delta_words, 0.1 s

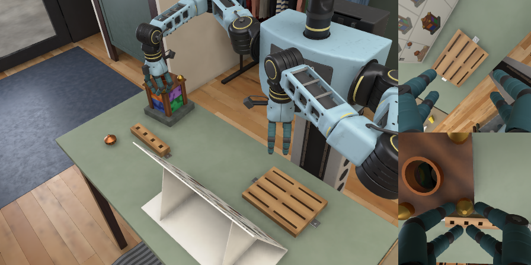R -216 729 1044, -1 100 -2, 71 0 -70, 26, tips 18 -21 130, 19 21 131, -19 10 128, -19 -10 127. L 151 644 664, 0 100 0, 18 0 98, 79, tips 19 48 131, 19 -48 131, -19 -48 131, -19 48 131. Base. Camera 895, -6 67 74, 100 10 0

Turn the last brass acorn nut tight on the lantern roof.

R right 11 near 5 ccw 40 close 1t500500500i500499500m500510503r500490503 L right 0 open 1t500500500i500500500m500499500r500501500 B500500500
